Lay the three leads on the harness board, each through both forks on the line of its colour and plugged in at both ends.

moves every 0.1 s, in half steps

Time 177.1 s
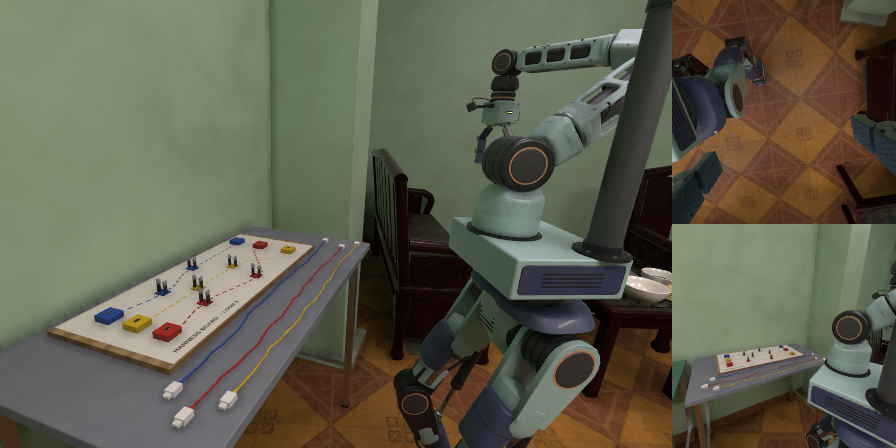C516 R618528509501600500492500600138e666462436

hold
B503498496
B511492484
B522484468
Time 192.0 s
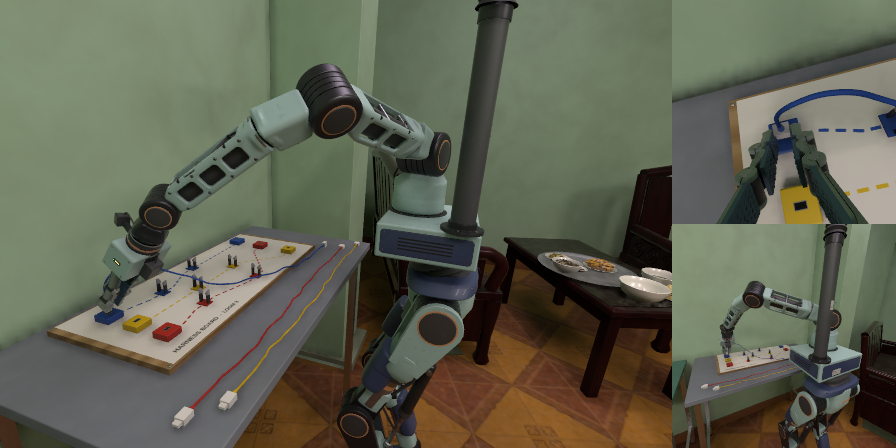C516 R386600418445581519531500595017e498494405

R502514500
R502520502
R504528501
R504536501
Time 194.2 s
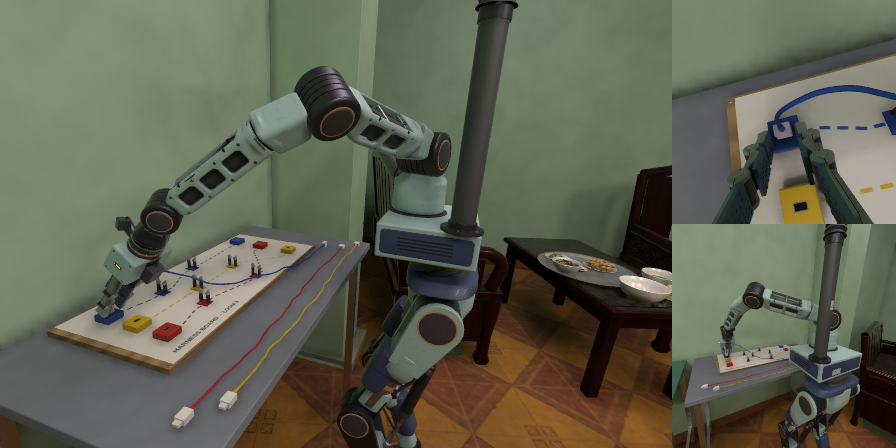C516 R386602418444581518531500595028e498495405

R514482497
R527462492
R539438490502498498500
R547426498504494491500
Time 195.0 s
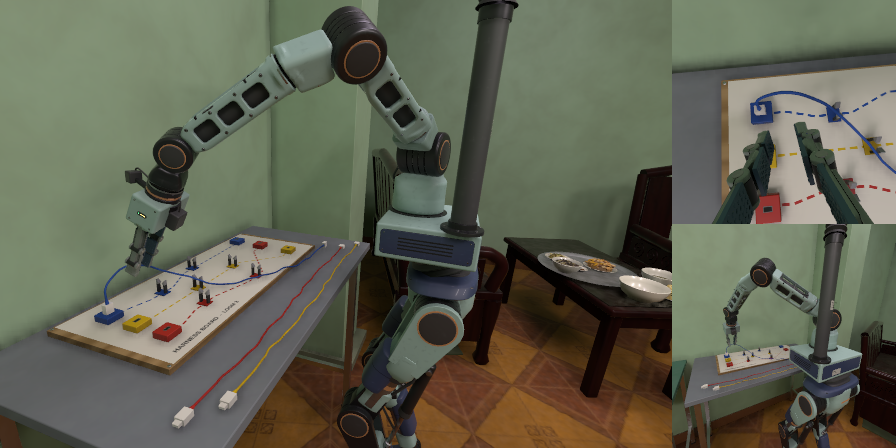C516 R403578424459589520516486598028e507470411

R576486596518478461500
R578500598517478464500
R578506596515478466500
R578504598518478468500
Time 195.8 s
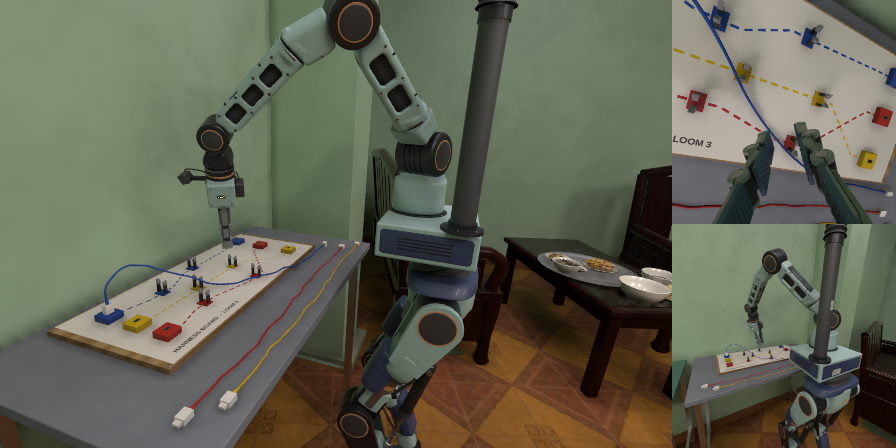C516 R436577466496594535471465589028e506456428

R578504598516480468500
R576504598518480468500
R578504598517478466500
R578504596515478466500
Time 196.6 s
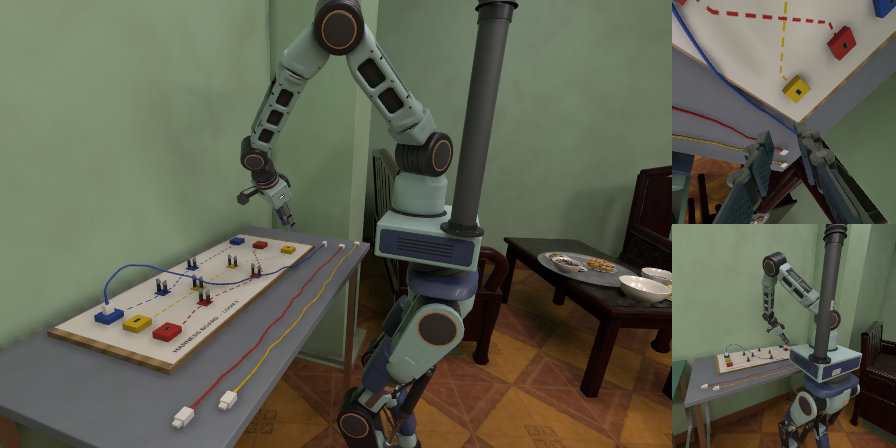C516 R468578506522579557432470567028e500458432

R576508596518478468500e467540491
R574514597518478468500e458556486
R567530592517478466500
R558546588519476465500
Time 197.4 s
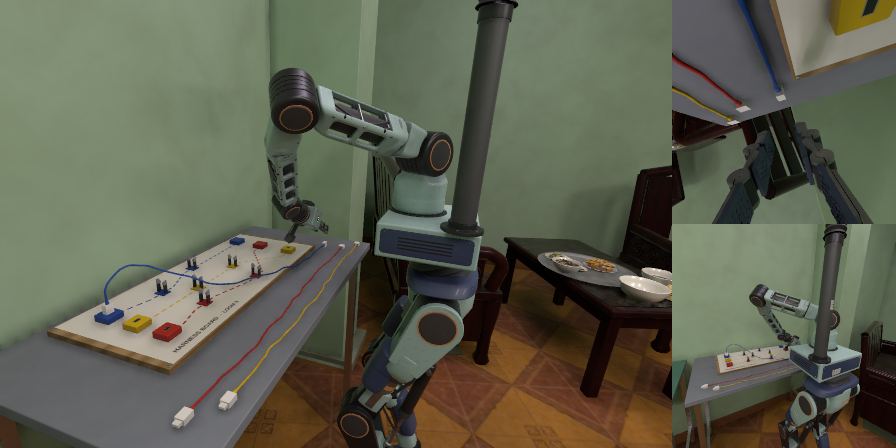C516 R492594542531549582407498536028e481496426

R502524510
hold
R500502500500500500500
hold
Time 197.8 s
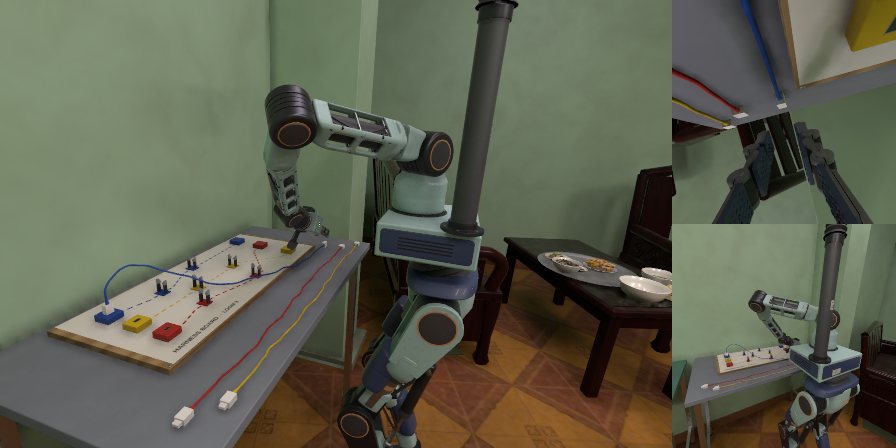C516 R492598543530547583406500534028e480501425

hold
R502510510
R505522523500498500500
R507532531
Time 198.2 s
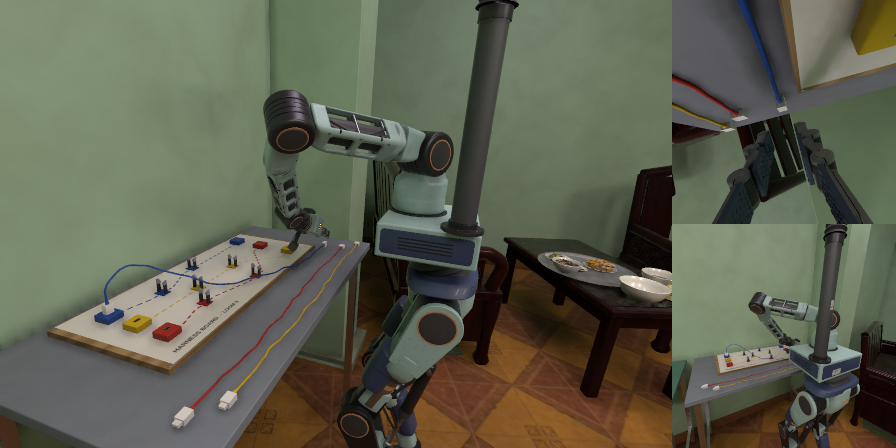C516 R493600546530547583406500534028e479504426

R507536531
R505534522
R503530514
R501522506
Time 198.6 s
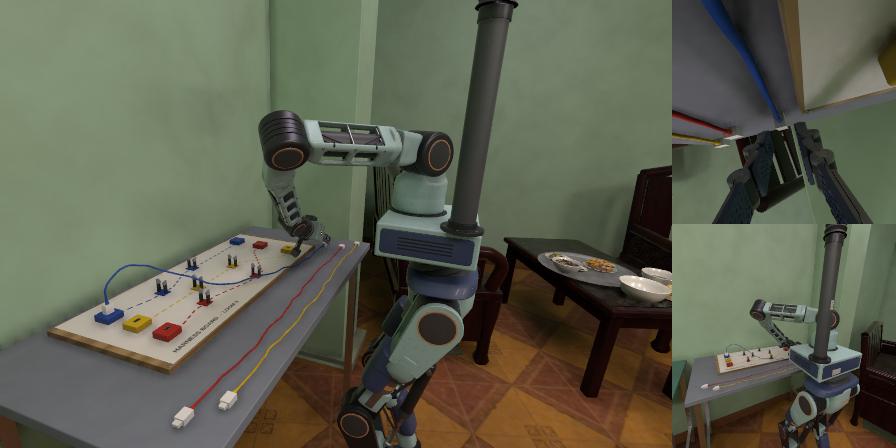C516 R494607551530547583406500533028e476513430

R501516504
R500510502
hold
hold
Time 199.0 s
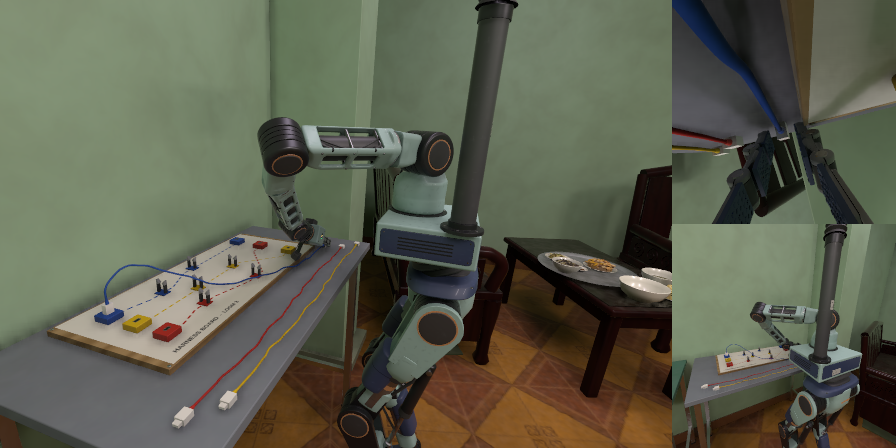C516 R494610551529547583406500533028e476515430

hold
R500498500500498500472
hold
R500500500500500500500
hold
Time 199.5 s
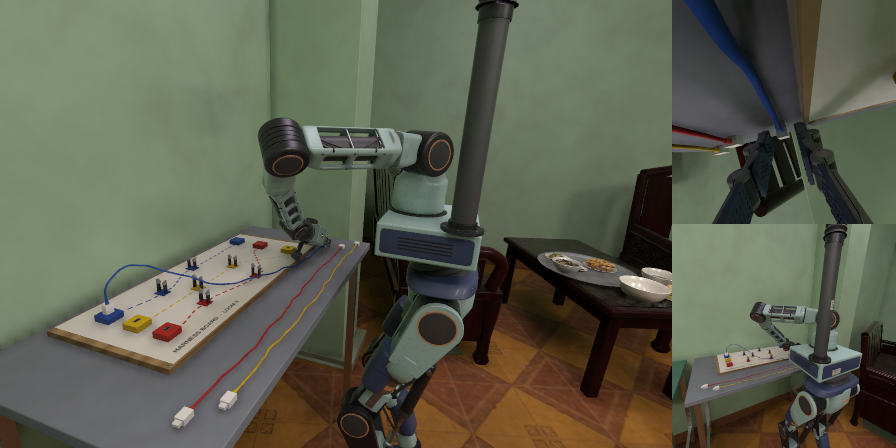C516 R494609551529547584405500533028e476515430

hold
hold
hold
hold
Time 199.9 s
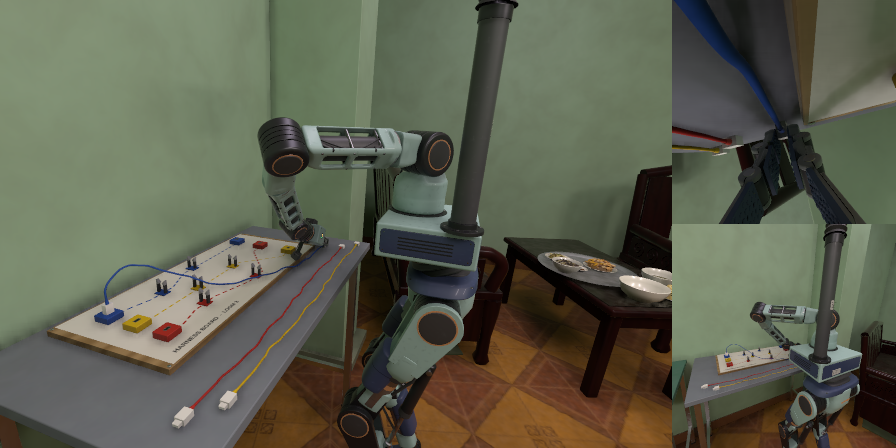C516 R494609551529547583406500533011e476515430

R502488500
R502466500497500503500
R498440502491498506500
R496418511486498509500
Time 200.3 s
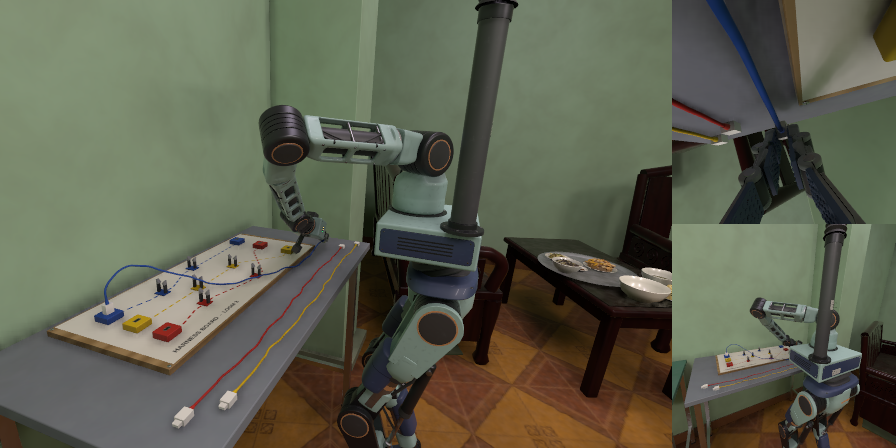C516 R494602552527550582405499532011e476507430

R494406522478496513500
R492404530473496516500
R489406535471496518500e553324597
R484410538471496518500e579328612
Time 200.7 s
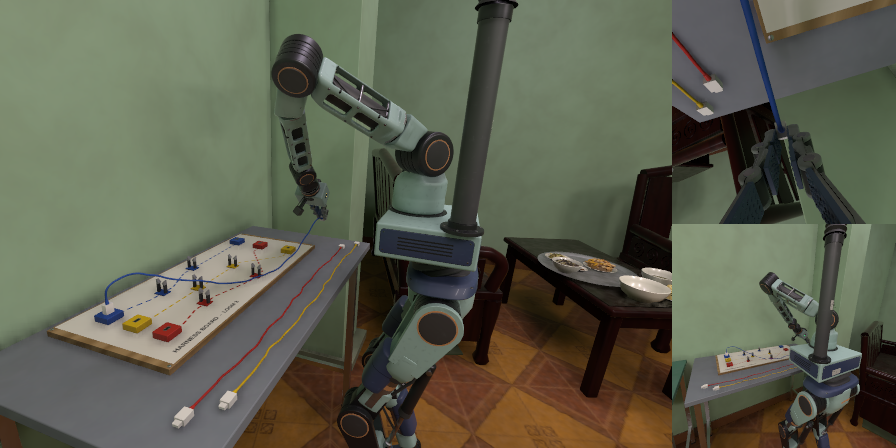C516 R492581557518568571405494530011e483471446

R480414539471494518500e606342623
R459418550469494519500e623364637
R441426560469494519500e614408633
R420438568471494518500e583452619
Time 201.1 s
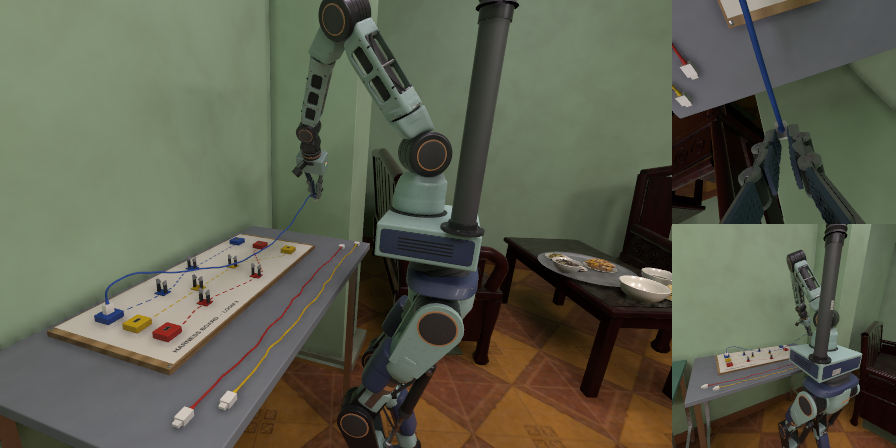C516 R485566566507582557405488529011e507443474

R410456566475494518500e542488603
R406470565479494515500
R402476568479494515500
R400480568479494515500
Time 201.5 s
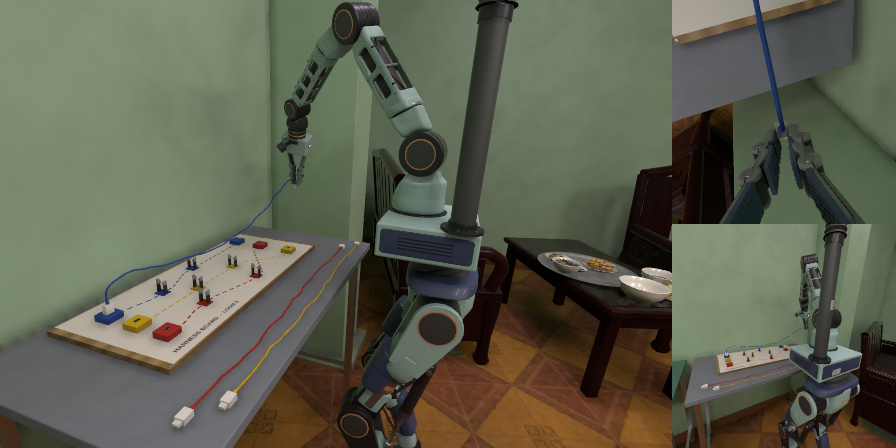C516 R463556582494593537406483528011e511444495

R404482566479494515500
R409486552481496514500
R416492538484498514500
R427500524488498511500
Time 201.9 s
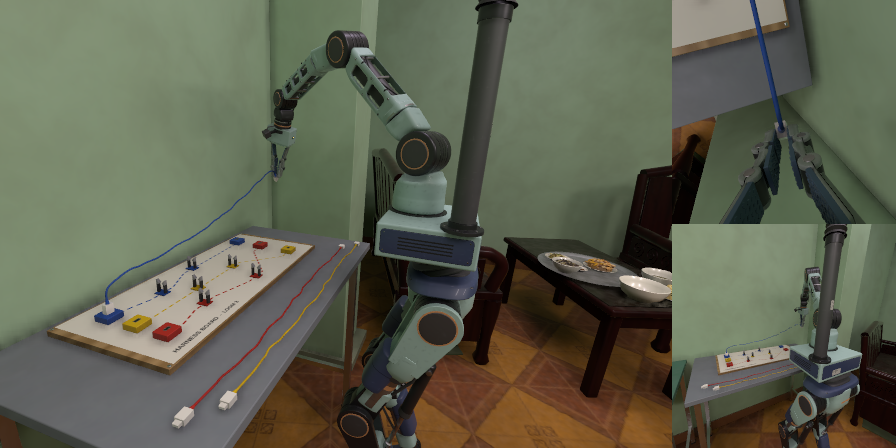C516 R443552593484596522407478529011e507456512

R439504513491498508500
R447506501491504506500
R452506488489512506500
R463508469485526505500
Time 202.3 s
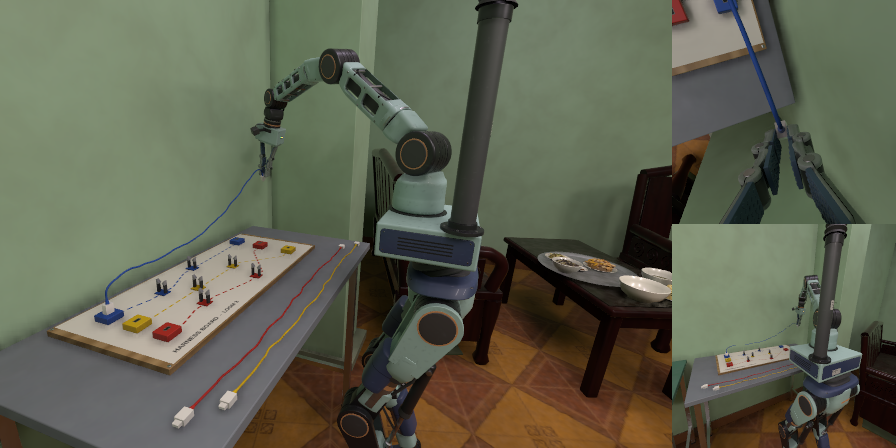C516 R431553593480597515409476534011e502465518

R478508454482538504500
R486512444480542502500
R489516441480540502500
R489528439477534499500
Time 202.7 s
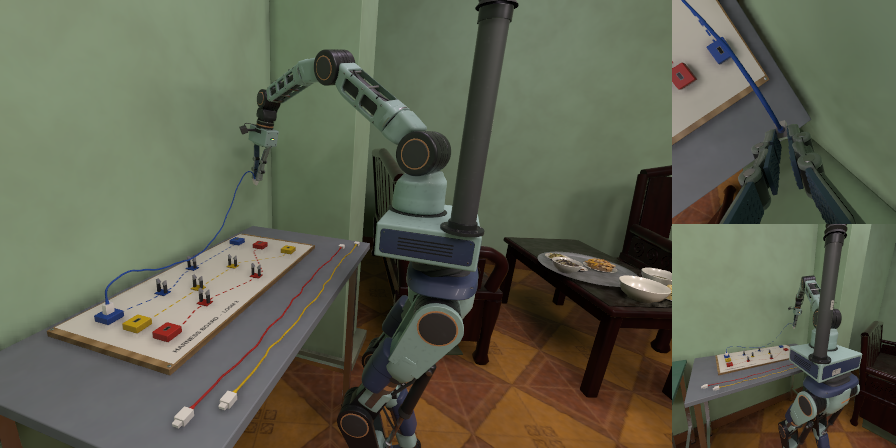C516 R427555582481598507424481562011e499465515

R489538439477524497500
R489548439474518495500
R489552441474514495500
R489554441474508495500
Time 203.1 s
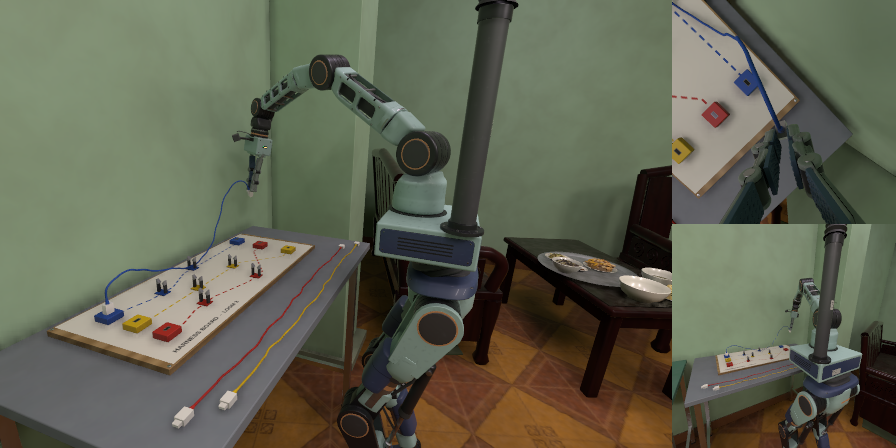C516 R425565568485599492434496575011e496470515

R487556441475500497500
R484560444478488503500
R483564450479474508500e487546523
R481562459483462514500
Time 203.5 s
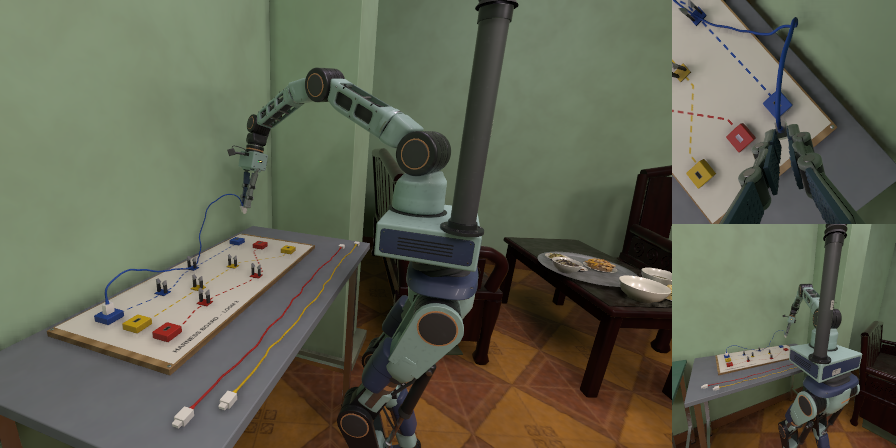C516 R422578556486596474428508569011e493478519

R483556467485456517500
R487554476487456517500
R490556482489458517500
R494548489491468514500
